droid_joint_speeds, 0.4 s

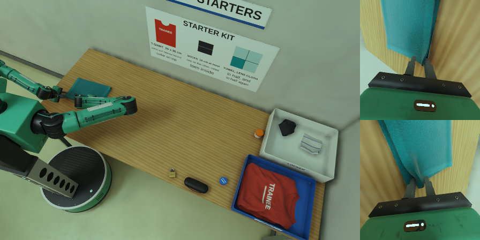R joints 75 49 -113 135 23 -83 18, 456 -199 854, 57 -7 -82, 81 -12 57, 25. L joints 71 31 -107 129 25 -85 9, 454 62 854, 56 -9 -82, -81 12 -57, 25. Torso joints 655. Base. Camera -298 -999 2303, 47 10 -88, 26 -97 3

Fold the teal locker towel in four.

[0.03, 0.03, 0.09, 0.11, 0.20, -0.08, 0.05, 0.71, 0.02, 0.02, 0.08, 0.09, 0.19, -0.07, 0.01, 0.75, 0.000, 0.000, 0.000, 0.000]
